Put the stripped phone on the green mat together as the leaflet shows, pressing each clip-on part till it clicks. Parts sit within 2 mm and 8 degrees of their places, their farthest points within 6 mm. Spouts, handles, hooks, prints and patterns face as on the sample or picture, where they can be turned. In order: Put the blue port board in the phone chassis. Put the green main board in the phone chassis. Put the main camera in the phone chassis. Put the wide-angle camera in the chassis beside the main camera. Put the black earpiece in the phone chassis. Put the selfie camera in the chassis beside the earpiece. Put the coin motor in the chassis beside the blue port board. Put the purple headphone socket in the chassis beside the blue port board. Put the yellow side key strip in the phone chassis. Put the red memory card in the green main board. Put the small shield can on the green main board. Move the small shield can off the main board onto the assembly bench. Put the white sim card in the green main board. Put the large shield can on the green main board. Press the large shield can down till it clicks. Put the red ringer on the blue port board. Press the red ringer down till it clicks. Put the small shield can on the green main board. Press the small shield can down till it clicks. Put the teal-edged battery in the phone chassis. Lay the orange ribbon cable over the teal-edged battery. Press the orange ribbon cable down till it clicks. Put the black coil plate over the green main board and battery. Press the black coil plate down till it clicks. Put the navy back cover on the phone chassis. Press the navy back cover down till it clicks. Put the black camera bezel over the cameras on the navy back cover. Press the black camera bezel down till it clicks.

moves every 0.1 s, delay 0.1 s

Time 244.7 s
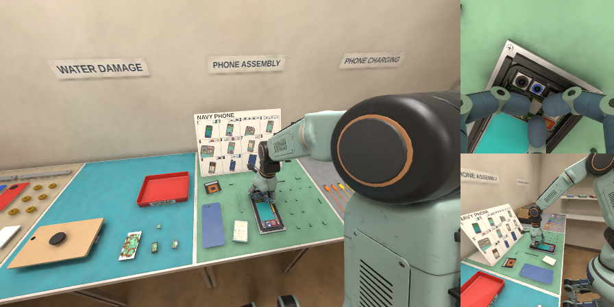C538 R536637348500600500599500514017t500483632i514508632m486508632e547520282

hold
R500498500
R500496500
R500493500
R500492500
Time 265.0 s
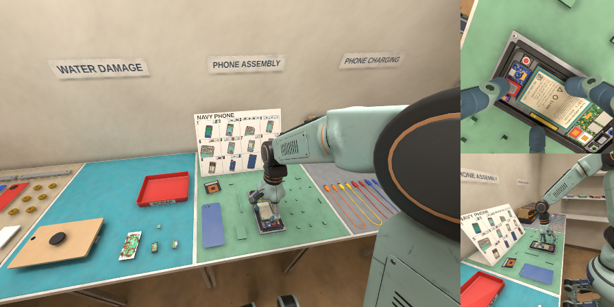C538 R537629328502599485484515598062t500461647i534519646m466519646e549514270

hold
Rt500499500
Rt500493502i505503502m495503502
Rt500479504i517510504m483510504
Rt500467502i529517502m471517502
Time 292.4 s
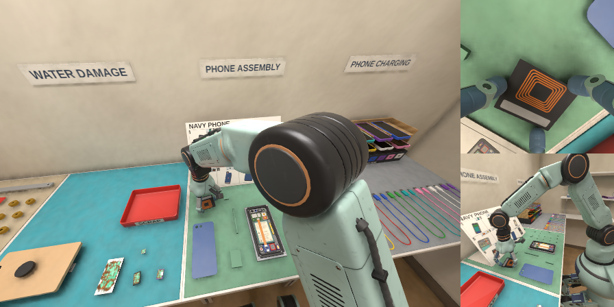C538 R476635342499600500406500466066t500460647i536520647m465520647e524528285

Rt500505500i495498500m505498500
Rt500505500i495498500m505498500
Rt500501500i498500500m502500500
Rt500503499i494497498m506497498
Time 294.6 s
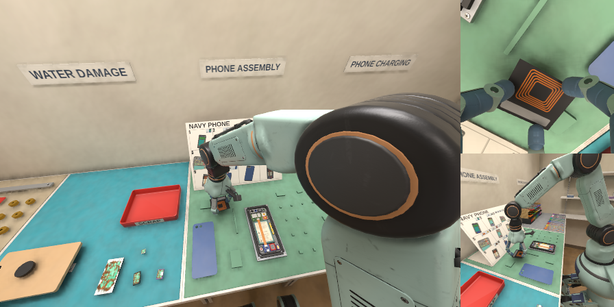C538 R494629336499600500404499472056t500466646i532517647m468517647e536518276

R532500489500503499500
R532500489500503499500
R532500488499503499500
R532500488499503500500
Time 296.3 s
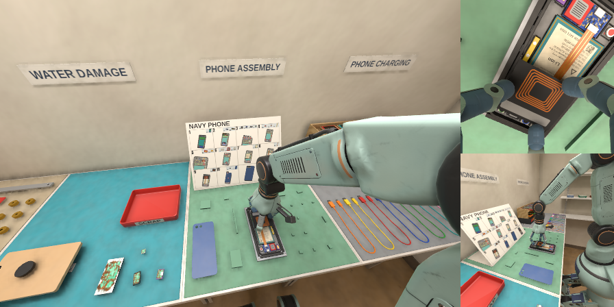C538 R531630322500600500401500484056t500466646i532517647m468517647e550510260

R500501500
R500504501
R500505501
R500503500
R500502500
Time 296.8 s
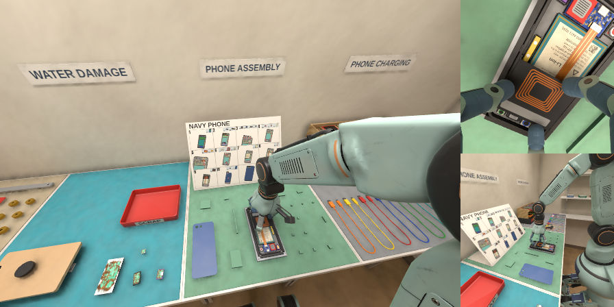C538 R531632323500600500401500484056t500466646i532517647m468517647e549510261

hold
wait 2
Rt500502499i493498498m507498498
Rt500498500i498500499m502500499
Rt500493501i503503500m497503500
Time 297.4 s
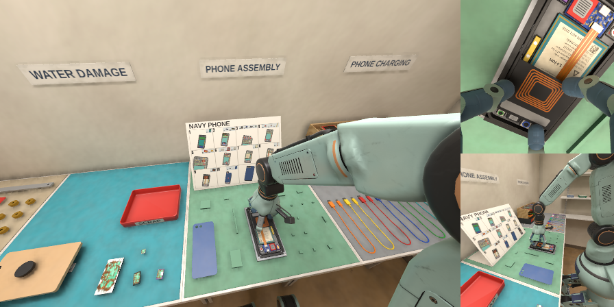C538 R531632323500600500401500484056t500466646i532517646m468517646e549511262

Rt500492501i504504500m496504500
Ri505505500m495504500
Rt500497500i503503500
Ri501501500
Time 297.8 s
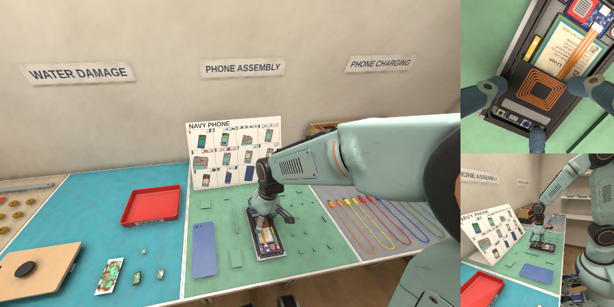C538 R531632323500600500401500484068t500459647i536521646m464521646e549511262

hold
hold
Rm501500500
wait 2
R500498500
R500496500
R500493500
R500492500
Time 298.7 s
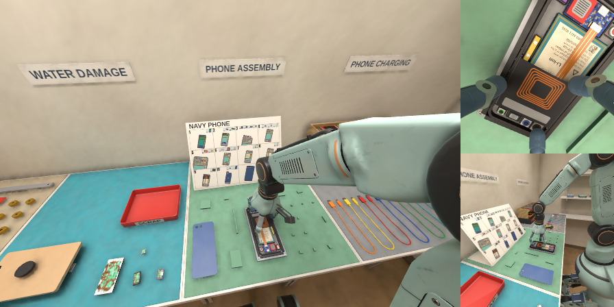C538 R531631323500600500401500484069t500458647i537522646m463521646e549510260

R500495500
hold
R500500500
hold
Rt500506500i495497500m505497500
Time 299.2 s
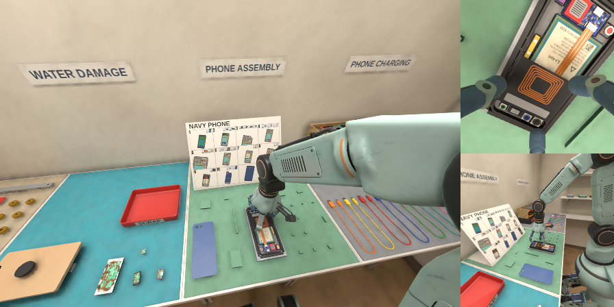C538 R531629323500600500401500484069t500458647i537522646m463521646e550510259

R500501500t500512500i490494500m510494500
R500502500t500512500i490494500m510494500
R500503500t500506500i491494500m509494500
R500503500t500505500i496497500m504498500
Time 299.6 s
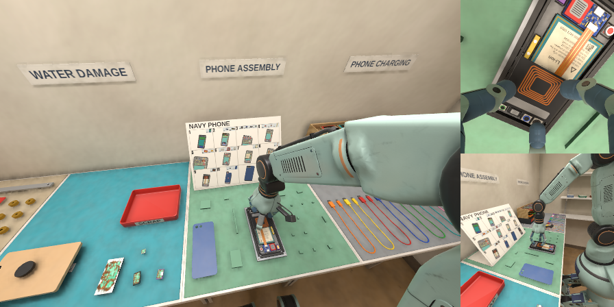C538 R531630323500600500401500484046t500470647i527516646m473516646e550510260

R500503500t500502500i500499500m501500500
R501503501t500514495i486492494m514492494
R501503501t500502500i499499500m501499500
R500502500t500512496i485491494m515491494
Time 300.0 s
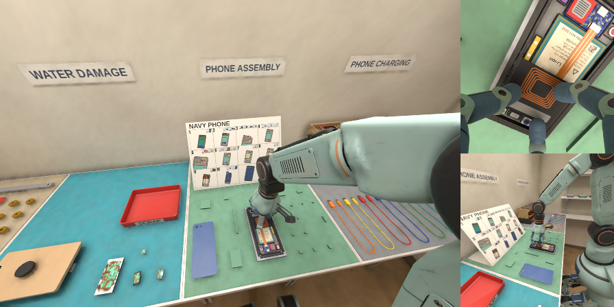C538 R531631323500600500401500484027t500479644i519510644m482511644e549510261

Rt500494502i505503503m495503503
hold
hold
R500502500
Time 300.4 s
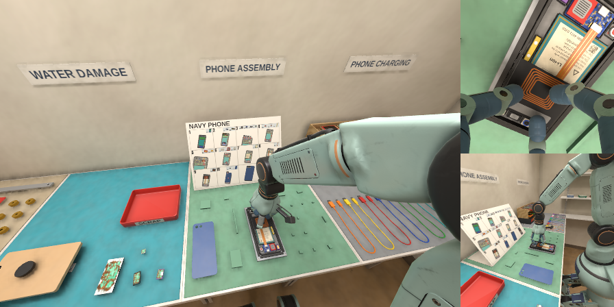C538 R531632323500600500401500484034t500474646i521512646m479512646e549510261

R500504500
R500504500
R500504500
R500505500
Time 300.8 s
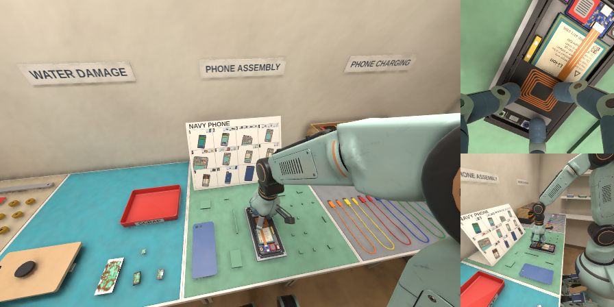C538 R531633323500600500401500484038t500473646i523513647m477513646e549511262

R501506500i500501500
R501507500
R500508500
Rt500500501m499500501
Rt500504499i494497498m505496498
Rt500512496i485492494m514491494
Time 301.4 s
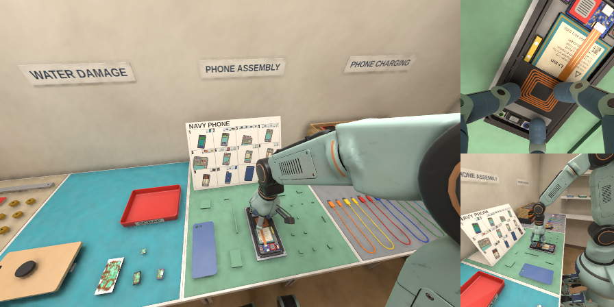C538 R531633323500600500401500485038t500473646i524513646m477514646e549511262

Rt500518493i478487489m522487489
Rt500498501i505503502m495503502
R499500499t500490505
R500495499t500484507i515509507
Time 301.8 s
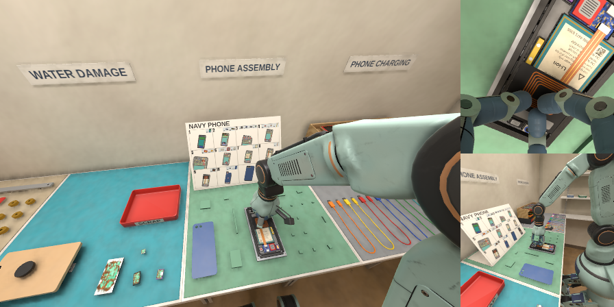C538 R531634323500600500401500484007t500485641i509505640m492505640e549511263

R500497500t500486505i508505503m491505503
Rt500491502i503502501m497502501
R500500500t500494501
hold
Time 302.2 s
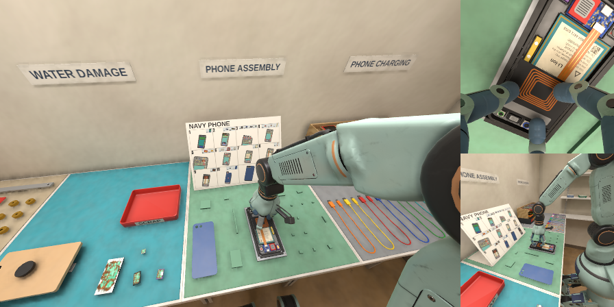C538 R531633323500600500401500484040t500471648i523514646m476514646e549511262

Rt500495500i502501500m498501500
R495496497500505500500t500483499i513507500m487507500
R488490493500511500500t500473497i520512500m480512500
R478490486500520500500t500482498
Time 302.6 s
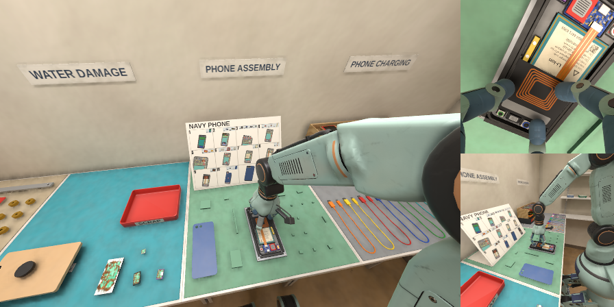C538 R529631322500600500401500490058t500458648i530517647m470517647e549510260

R469495480500529500500t500495499
R464498477500533500500t500504501
R462499476500535500500
R461500476500536500500t500502500i501500500
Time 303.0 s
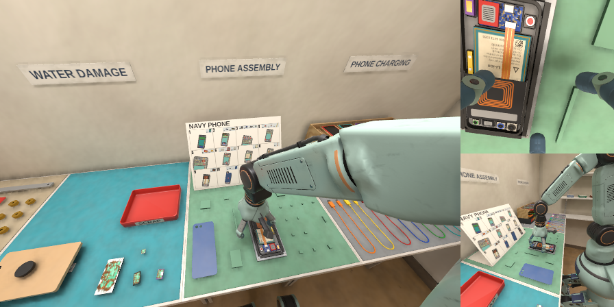C538 R518629315500600500403500526086t500447646i543525647m457525646e549509257

R462500476500535501500
R463500476500534501500
R462500476500535501500
R462501476500535501500
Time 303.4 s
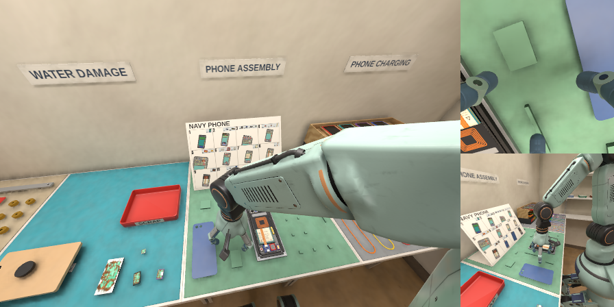C538 R499629303501600501435500576086t500449646i544525647m456526646e546510257

R462501477500535501500
R468504480500530501500
R476508485500522501500
R486507491499513501500
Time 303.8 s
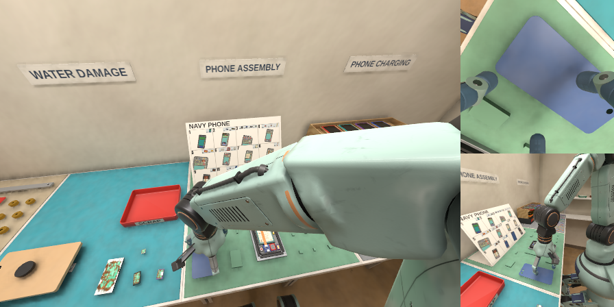C538 R484630293501600501476499597086t500449646i544525647m456526646e540511260

hold
R499501500
hold
hold
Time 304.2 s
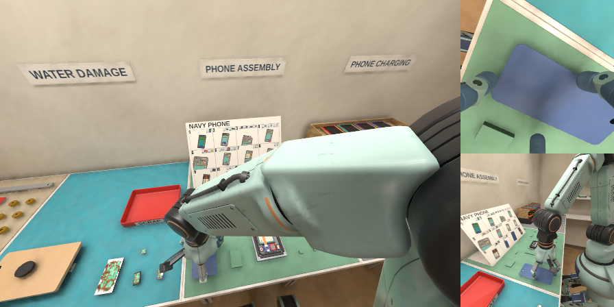C538 R482632292500600500484500599086t500449646i544525647m456526646e539511260

hold
hold
R499502499
R498504498501500501500
R498505499
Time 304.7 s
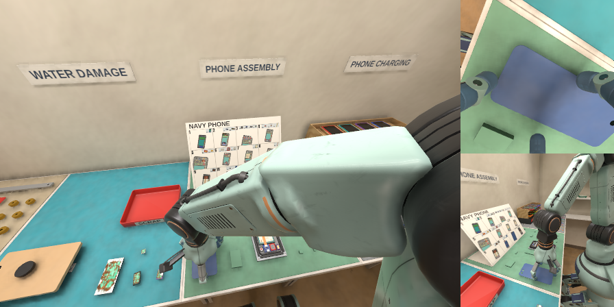C538 R481632292500600501484499599086t500449646i544525647m456526646e539512260

R500505500
R500505500
R500505500
R500504500
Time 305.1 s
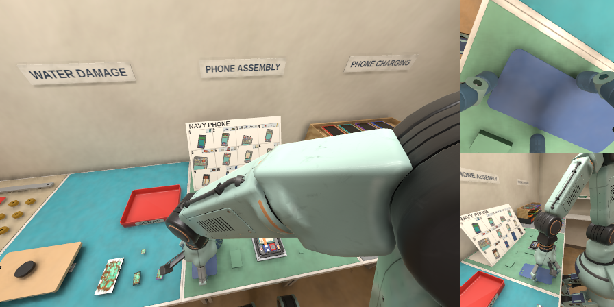C538 R481635292499600501484499599086t500449646i544525647m456526646e537512261

R500502500
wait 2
Rt500505500i496498500m504497500
hold
Rt500505500i496498500m504497500
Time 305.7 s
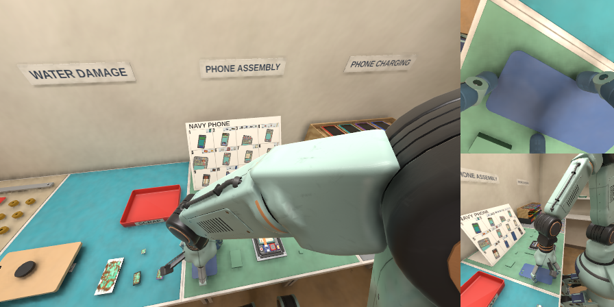C538 R481635292499600501484499599084t500450646i543525647m457525646e537512261

Rt500505500i496497500m504497500
Rt500505500i496497500m504498500
R500501500t500501500i499499500m501500500
Rt500503499i494497499m505497499
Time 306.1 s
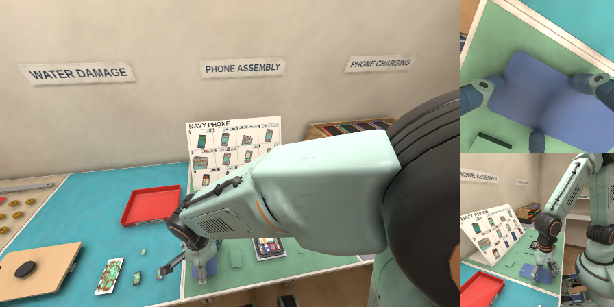C538 R481635292499600501484499599074t500456646i540523647m461522647e537512261

Rt500506499i490495498m510495498
R500500500t500507499i489494498m511494498
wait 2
R500499500
R500497500
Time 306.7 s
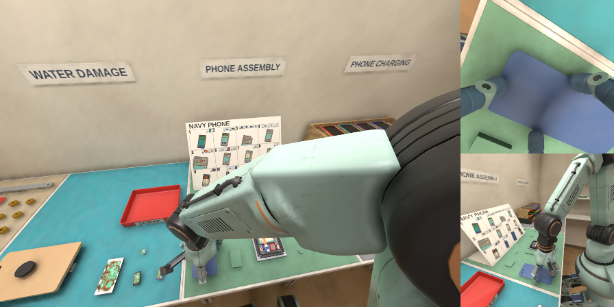C538 R481635292499600501484499599072t500458646i540521646m461521646e537512261

R500494500
R501492500
R504490501
R509488503
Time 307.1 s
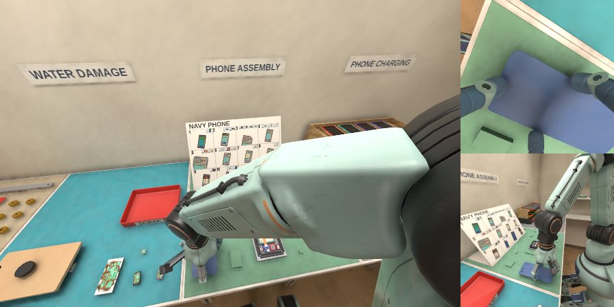C538 R482632292499600501484499599072t500458646i540521646m461521646e539512260

R518490505
R526494507
R530497508500500499500
R530499509
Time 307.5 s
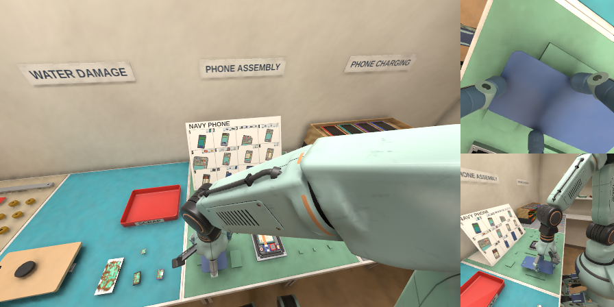C538 R492629295499600501484499599072t500458646i540521646m461521646e547509256

R530500509
R530500508
R530500508
R531500508499500499500
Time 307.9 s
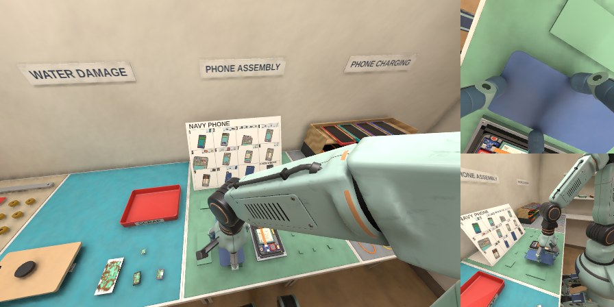C538 R505629298499600501484499599072t500458646i540521646m461521646e552508252

R531500509
R531500508
R530500508
R530500509
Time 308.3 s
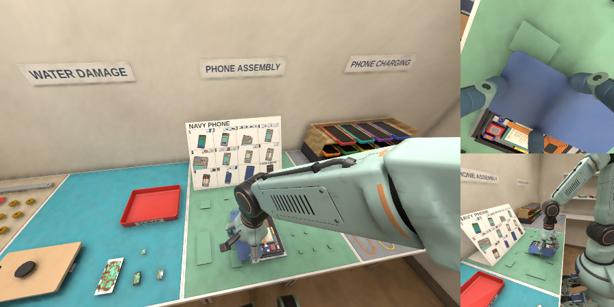C538 R517629302499600500484500599072t500458646i540521646m461521646e554507249

R530500509500501499500
R529501508
R524503506
R516504504
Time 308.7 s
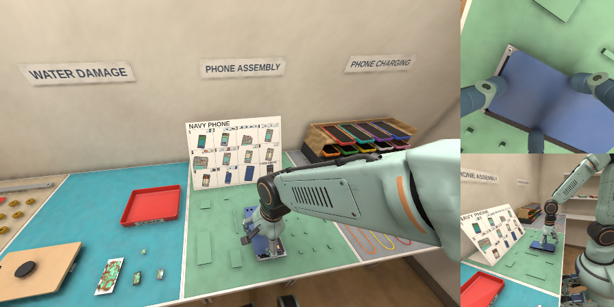C538 R531629305500600500484500599072t500458646i540521646m461521646e554507246

R508502503
R503501501
hold
R500500500
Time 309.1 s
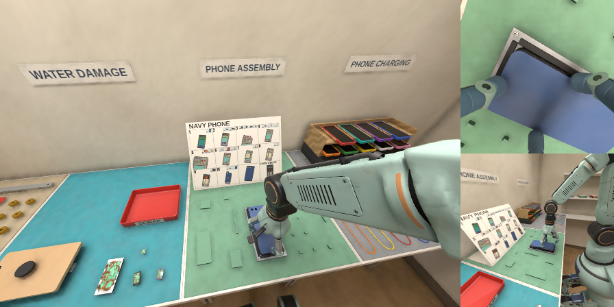C538 R534630306500600500484500599072t500458646i540521646m461521646e553507246

hold
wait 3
R500501500500500501500
R500502500
R501503500
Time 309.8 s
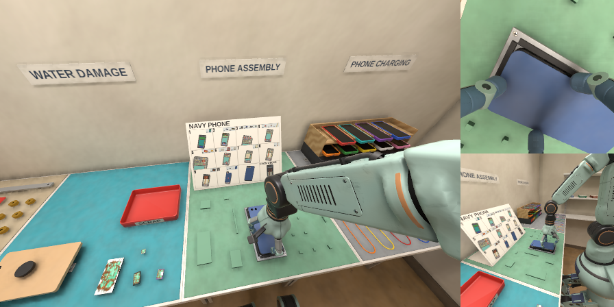C538 R533630306500600500484500599072t500458646i540521646m461521646e553507247

R500504500
R500503500
R500502500
hold
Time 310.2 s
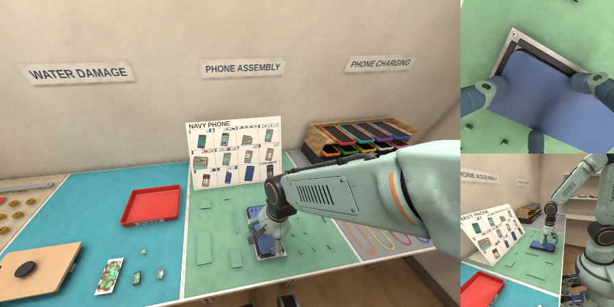C538 R534632306500600500484500599072t500458646i540521646m461521646e553507248

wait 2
Rt500504500i491496499m509496499
Rt500498500i496500500m503500500
Rt500492500i503503500m497504500
Rt500490500i505505500m494505500
